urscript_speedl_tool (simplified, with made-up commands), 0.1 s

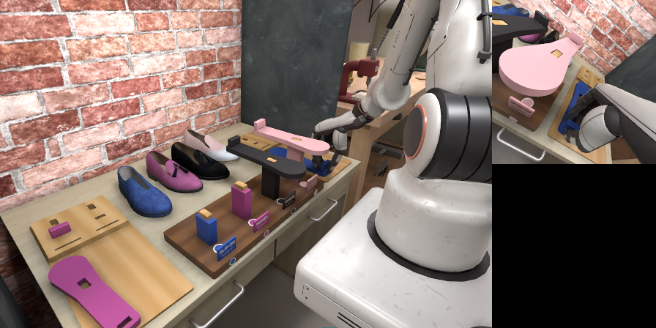R 258 455 833, 0 100 0, -72 0 70, 13, tips 21 49 177, 34 83 178, 9 82 178, -14 61 79, -31 60 72. Base. Camera 495, 0 48 88, 100 0 0

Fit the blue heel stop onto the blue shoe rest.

speedl(in_tool([0.001, -0.003, -0.025, 0.00, 0.00, 0.00]), a=5)
rq_move(226)
set_thumb([0.000, -0.018, 0.001])
set_index([0.000, 0.000, 0.000])
set_middle([0.000, 0.000, 0.000])
set_ring([0.000, 0.000, 0.000])
set_little([0.000, 0.000, 0.000])
set_base([0.000, 0.000, 0.00])
